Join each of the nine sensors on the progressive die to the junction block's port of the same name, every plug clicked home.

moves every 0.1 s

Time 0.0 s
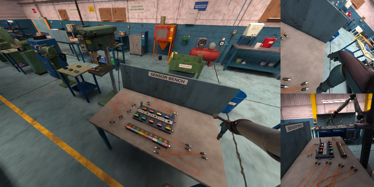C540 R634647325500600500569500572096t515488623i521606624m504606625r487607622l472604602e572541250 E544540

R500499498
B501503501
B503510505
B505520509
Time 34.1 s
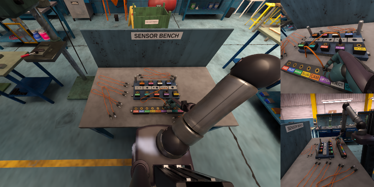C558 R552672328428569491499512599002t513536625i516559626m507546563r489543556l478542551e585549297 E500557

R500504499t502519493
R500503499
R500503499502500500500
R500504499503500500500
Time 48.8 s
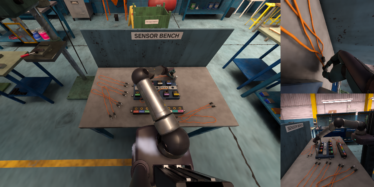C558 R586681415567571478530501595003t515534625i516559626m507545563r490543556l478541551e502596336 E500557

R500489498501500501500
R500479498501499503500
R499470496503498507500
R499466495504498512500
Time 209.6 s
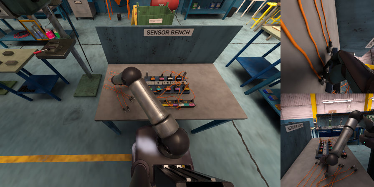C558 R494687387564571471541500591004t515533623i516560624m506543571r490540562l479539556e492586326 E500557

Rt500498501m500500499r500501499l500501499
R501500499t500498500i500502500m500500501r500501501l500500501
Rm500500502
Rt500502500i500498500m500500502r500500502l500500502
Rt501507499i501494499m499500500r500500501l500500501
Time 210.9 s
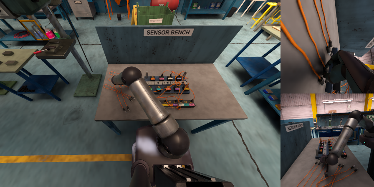C558 R494687387564571471541500591002t515535623i516560625m506544564r490542557l478541552e492585326 E500557

R501493499
R501488499t500506499i501494499
R501486499
R501485499
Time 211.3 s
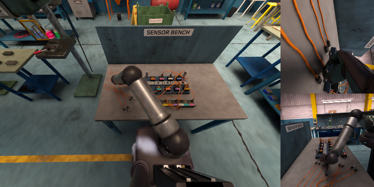C558 R494684387564571471541500591003t515534624i516560625m506545563r490542556l478541551e493583326 E500557

R501487499i501493498
R501491499
hold
hold
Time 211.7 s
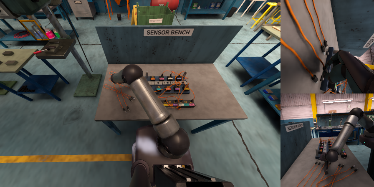C558 R494681387564571471541500591003t515534624i516560625m506545563r490542556l478541551e493581325 E500557

hold
R502489499501501501500
R503479499503501502500
R505471498507502504500
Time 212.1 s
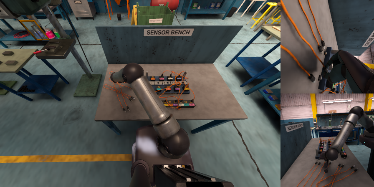C558 R495677387563572472542499591003t515534624i516560625m506545563r490542556l478541551e494579324 E500557

R507468497511504507500e507467485
R509465496515505509500
R510461495518506511500
R511459494520505512500
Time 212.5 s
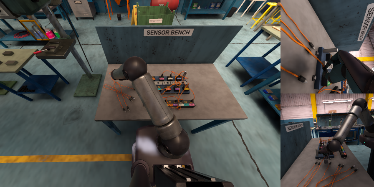C558 R497666386554583482547488587003t515534624i516560625m506545563r490542556l478541551e497566319 E500557

R512457495520505512500
R514456494520504512500
R516456494520504513500t501507498m500500501l500500501
R521457492520504514500
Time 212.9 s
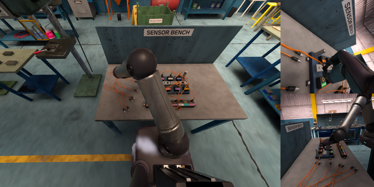C558 R501652385540592501554475580003t515534624i516560625m506544563r490542556l478541551e504552309 E500557

R526458492520503514500
R533462490519503515500
R540468489518502516500
R546476488517502517500e530472462
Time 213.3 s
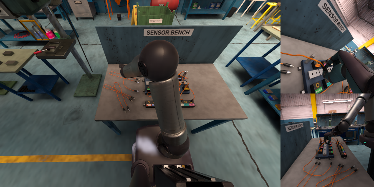C558 R511640383524595521562468572003t515534624i516560625m506544564r490542556l478541552e514539297 E500557

R550484487516502518500
R551492487515502520500
R551498487513503521500
R550504487512503521500
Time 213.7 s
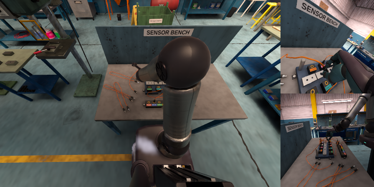C558 R527637380503593537570472565003t515535624i516560625m506544564r490542556l478541552e523532286 E500557

R548509487511503522500
R544516488511504522500
R539523489510505522500
R530531491510505522500
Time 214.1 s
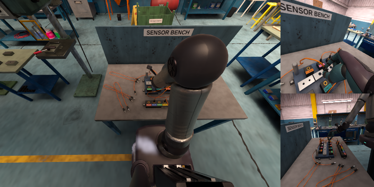C558 R540642377483586549579482559003t515535624i516560625m506544564r490542556l478541552e529531285 E500557

R521535493509505522500
R514536495509505521500
R509534496508505520500
R505531497507504516500
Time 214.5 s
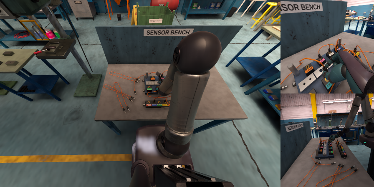C558 R545653376469576557584494553003t515535624i516560625m506544564r490542556l478541552e536535298 E500557

R504529497506503512500
R502526498504502507500
R502522498
R501514499
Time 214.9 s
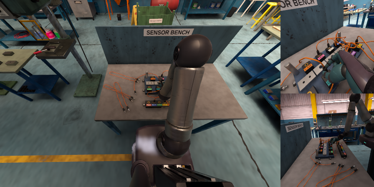C558 R545663376463569562586501551003t515535624i516560625m506544564r490542556l478541552e541543310 E500557

hold
R501501499
hold
hold
R501501499502500501500
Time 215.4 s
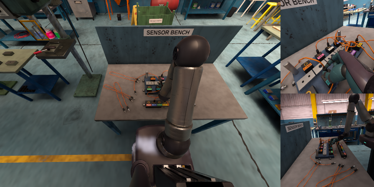C558 R545664376463569562586501551003t515535624i516560625m506544564r490542556l478541552e541544312 E500557

R501502499504500502500
R501503498505500503500
R501503498505500503500
R500504498504500502500
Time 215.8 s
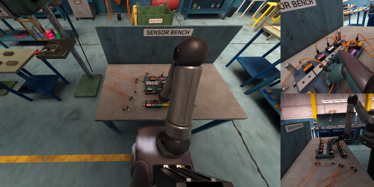C558 R545665376461565565586501551003t515535624i516560625m506544564r490542556l478541552e543546315 E500557

R500504499
R500504499
R501504499
R501503499501500499500
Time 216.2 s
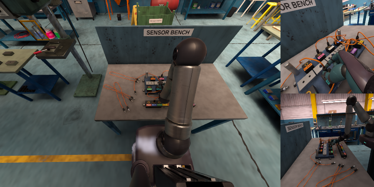C558 R545666376461564566586500551003t515535624i516560625m506544564r490542556l478541552e543549318 E500557

R501504499501500498500
R500504499502500497500t500508498i501492498
R500504499501500497500t500509497i501490497l500500499
R500504499501500498500t500511496i502489496m500501499
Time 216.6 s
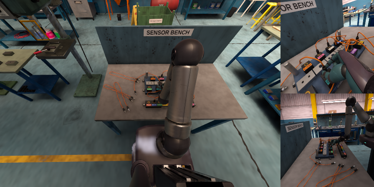C558 R545667376462563568586497551002t517535624i516560625m506544564r490542556l478541552e542550320 E500557

Rt500513496i502487496
Rt499514496i502486495
Rt499516495i502484494
hold
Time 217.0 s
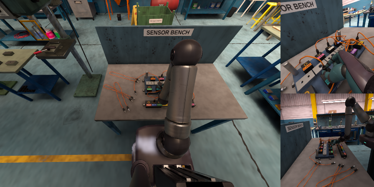C558 R546667376463563568586496551002t518536624i516559625m506545563r490542556l478541551e542551320 E500557

Rr499501499
R500501498t499517494i503482493
R499502498501500498500t501525489i505475488
R498504497502500496500t501526489i505474488
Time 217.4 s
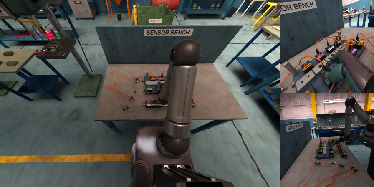C558 R545667376463563568586496551001t518536624i516559625m506545563r490543556l478542551e542551321 E500557

R497506496503500494500
R497507495504500493500
R497508496504500493500i505474488
R498509497503500493500
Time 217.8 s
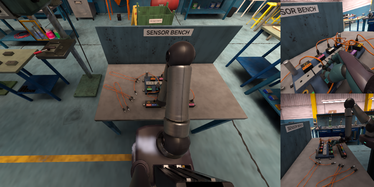C558 R545668376467563571586488550001t519536624i516559625m506545563r490543556l478542551e539555325 E500557

hold
hold
R499504498500500499500
hold
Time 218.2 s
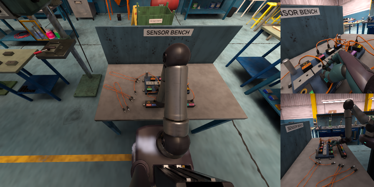C558 R545669375470562572585482550001t519537624i516559625m506545563r490543556l478542551e537557327 E500557

hold
hold
R500502499496500505500
R501499499494500509500
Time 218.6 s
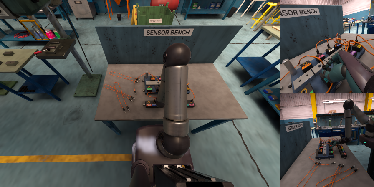C558 R545669375469562572585485550001t519537624i516559625m506545563r490543556l478542551e537557326 E500557

R502498500493499511500
R502497499494499510500
R501497499
R500498498498500503500t500523491i504476490
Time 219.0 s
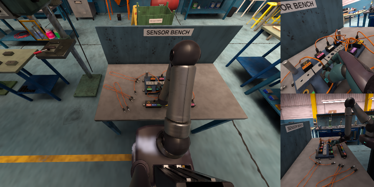C558 R545669375463563568586496551001t517536624i516559625m506545563r490543556l478541551e542552322 E500557

R500498498499500501500t501525489i505474488
Rt502527488i505473487
Ri503472487
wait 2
R500500499501500498500
